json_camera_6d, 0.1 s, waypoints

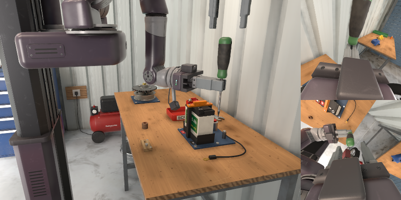R 188 -186 511, 1 95 31, 85 16 -51, 60. L 186 -40 565, 77 20 -61, -64 24 -73, 5. Base. Camera 395, -1 -95 -31
{"right": {"position": [0.188, -0.186, 0.511], "rotation": [0.533, -0.265, 0.804, 0.846, 0.160, -0.508], "gripper": 0.060}, "left": {"position": [0.186, -0.040, 0.565], "rotation": [-0.004, -0.949, -0.314, -0.642, 0.244, -0.727], "gripper": 0.005}, "base": [0.000, 0.000, 0.000]}

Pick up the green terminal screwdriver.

{"right": {"position": [0.187, -0.187, 0.511], "rotation": [0.535, -0.259, 0.804, 0.845, 0.160, -0.510], "gripper": 0.060}, "left": {"position": [0.187, -0.040, 0.566], "rotation": [-0.003, -0.950, -0.311, -0.644, 0.240, -0.727], "gripper": 0.000}, "base": [0.000, -0.001, -0.001]}
